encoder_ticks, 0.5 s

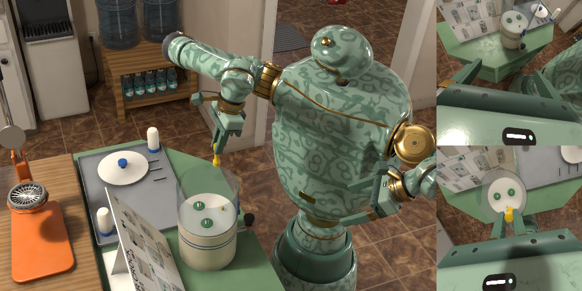R joints 130 36 -89 111 156 -130 -25, 409 -153 372, 21 -13 -97, -53 -85 0, 16. L joints 52 82 -16 139 -82 78 -34, 333 200 338, 26 -70 -67, -94 -35 0, 110. Torso joints 346. Base. Camera 1227 512 1266, -59 -48 -65, -64 77 2
3524,2452,1040,3317,3827,571,1762,16,2644,2983,1871,3631,1115,2941,1660,110,346,0,0,2048

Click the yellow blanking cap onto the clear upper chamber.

3374,2412,1035,3429,3638,671,1827,0,2647,2983,1874,3631,1117,2943,1660,110,344,0,0,2048
